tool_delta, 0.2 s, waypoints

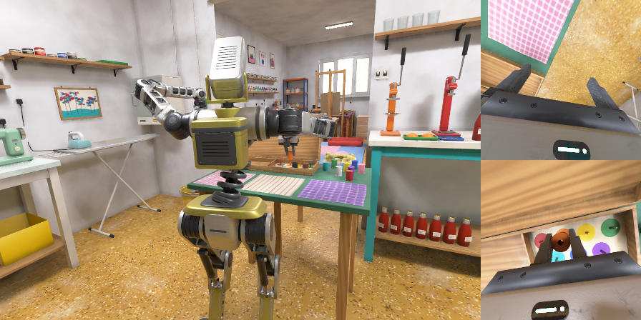R 285 318 1437, 20 91 37, 88 0 -47, 31. L -222 156 1369, 0 100 0, -97 0 25, 110. Base. Camera 399, -1 23 97, 100 5 0

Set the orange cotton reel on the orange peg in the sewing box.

R496499508500500500496 B500500500
